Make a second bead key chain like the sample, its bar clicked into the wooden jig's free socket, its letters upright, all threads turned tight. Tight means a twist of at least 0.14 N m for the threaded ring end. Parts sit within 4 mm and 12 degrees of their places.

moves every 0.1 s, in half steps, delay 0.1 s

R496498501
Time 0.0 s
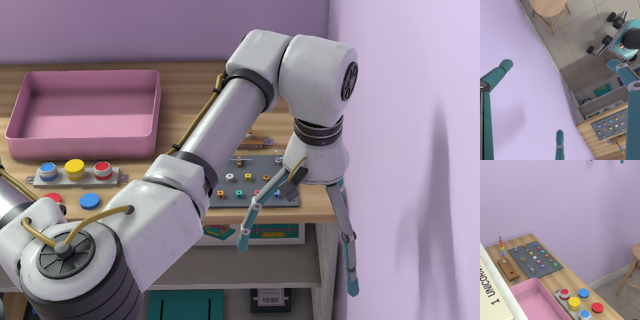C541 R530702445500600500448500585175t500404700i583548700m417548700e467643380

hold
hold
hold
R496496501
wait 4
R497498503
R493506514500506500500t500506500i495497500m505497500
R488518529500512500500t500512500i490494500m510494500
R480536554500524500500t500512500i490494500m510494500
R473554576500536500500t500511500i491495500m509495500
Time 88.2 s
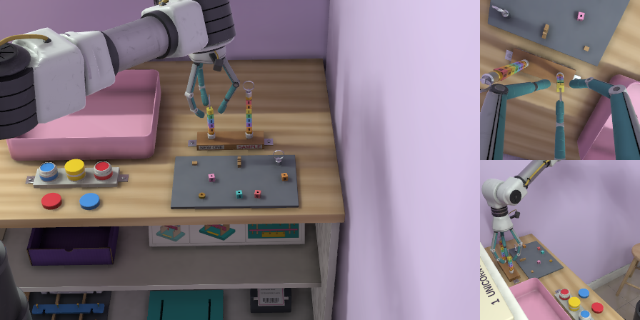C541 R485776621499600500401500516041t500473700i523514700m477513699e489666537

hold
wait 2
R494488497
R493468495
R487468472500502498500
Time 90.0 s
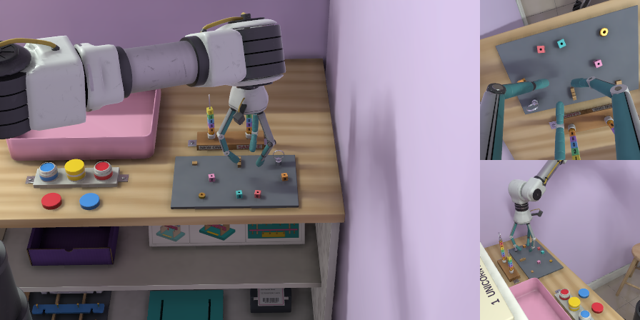C541 R510787590500600500433499574045t500471699i525515700m476514700e508666512

R582510468498588498500e506510481
R576512471500574498500
R563516475500550500500
R547516481
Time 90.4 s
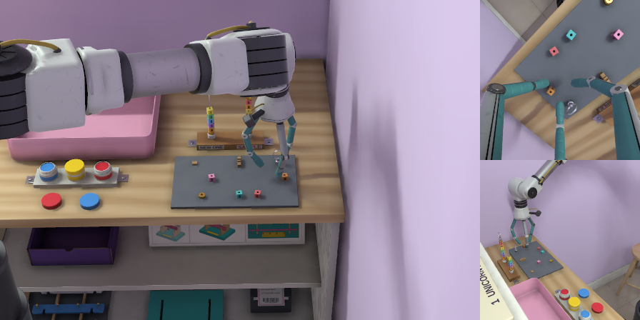C541 R523789585500600500473500596045t500471699i525515700m476514700e510668508

R525512489500512500500
hold
hold
R498496498500500498500
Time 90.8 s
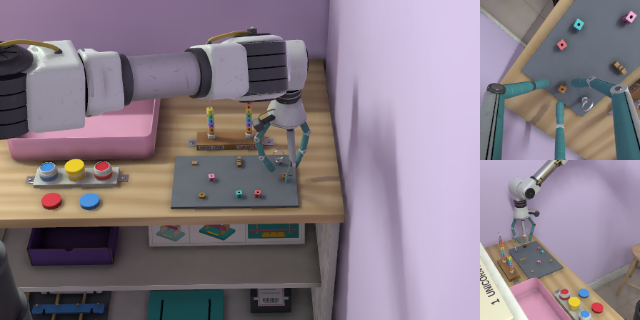C541 R528792583499600500481500598045t500471699i525515700m476514700e510670507

hold
hold
hold
R498506500t500506500i495497500m505497500
R498516500t500511500i490494500m510494500
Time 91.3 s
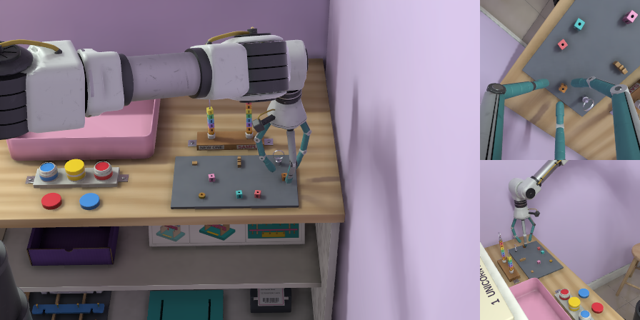C541 R528791583500600500481500598045t500471699i525515700m476514700e510669507

R498524498500502500500t500512500i489494500m511494500
R498524500t500501500i498499500m502499500
R496518500t500502499i497498499m503498499
R496512500t500503500i498498500m502499500
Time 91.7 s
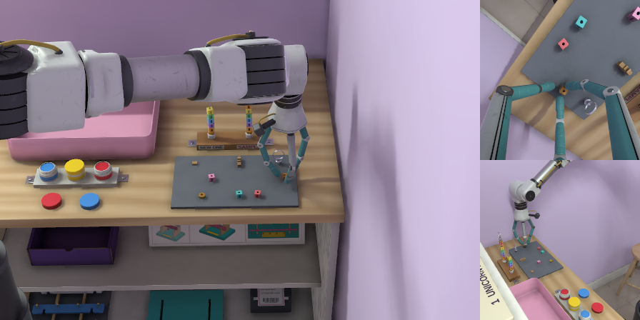C541 R529794583500600500481500598022t500483700i515509700m485508700e509672508

R496506500i496497500m504498500
Rt500504500i497498500
Ri497498499m503498499
Ri497499499
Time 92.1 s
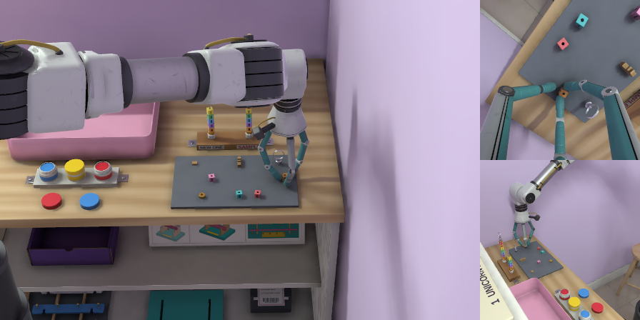C541 R529797583500600500482500598016t500485699i513507700m488507699e508673508

Ri497499499m503498499
hold
R496494500
R492480501
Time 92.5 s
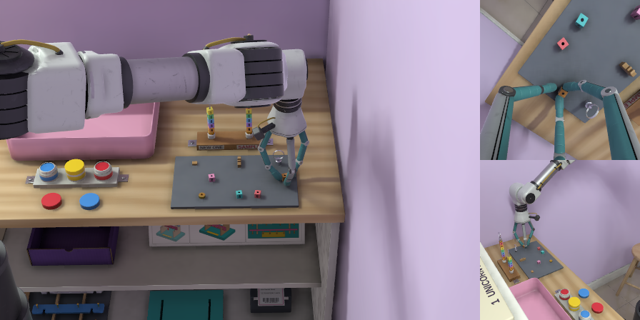C541 R529797583500600500482500598014t500487699i512506699m488506699e508673508

R483460506500498500500
R455438519500494500500e510460501
R426424533500490500500e507450511
R398414546500488500500e501446522
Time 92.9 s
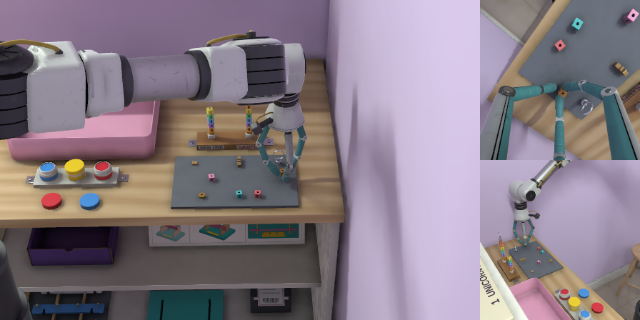C541 R526793584500600500481500598014t500487699i512506699m488505699e509670508

R381408554500486500500e494446532
R374406557500484500500
R372404559500484500500
R374404561500484500500
